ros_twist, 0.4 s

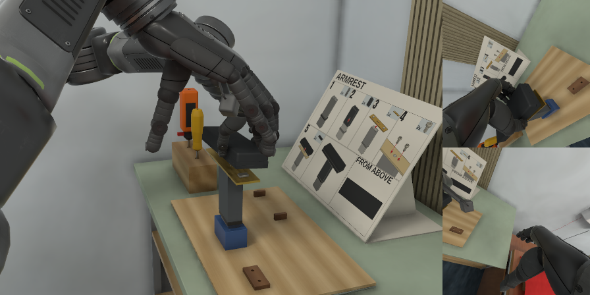R 556 -64 1060, 0 0 -100, 100 0 0, 96, tips 15 -12 123, 21 106 124, 4 106 125, -13 107 122, -28 104 102. L 631 255 929, -18 39 -90, -97 -22 10, 52, tips 15 -14 124, 21 -81 125, 4 -81 125, -13 -80 121, -28 -77 109. Camera 527 -570 1236, 8 94 -34, 100 -8 0

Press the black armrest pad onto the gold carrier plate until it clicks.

right_twist: {linear: {x: 0.000, y: 0.000, z: 0.000}, angular: {x: 0.00, y: 0.00, z: 0.00}}
right_gripper: {position: 0.096}
right_thumb: {thumb_x: 0.000, thumb_y: 0.000, thumb_z: 0.000}
right_index: {index_x: 0.000, index_y: 0.000, index_z: 0.000}
right_middle: {middle_x: 0.000, middle_y: 0.000, middle_z: 0.000}
right_ring: {ring_x: 0.000, ring_y: 0.000, ring_z: 0.000}
right_little: {little_x: 0.000, little_y: 0.000, little_z: 0.000}
left_twist: {linear: {x: 0.002, y: -0.001, z: -0.021}, angular: {x: 0.09, y: 0.03, z: 0.00}}
left_gripper: {position: 0.037}
left_thumb: {thumb_x: 0.000, thumb_y: 0.000, thumb_z: 0.000}
left_index: {index_x: 0.000, index_y: 0.000, index_z: 0.000}
left_middle: {middle_x: 0.000, middle_y: 0.000, middle_z: 0.000}
left_ring: {ring_x: 0.000, ring_y: 0.000, ring_z: 0.000}
left_little: {little_x: 0.000, little_y: 0.000, little_z: 0.000}
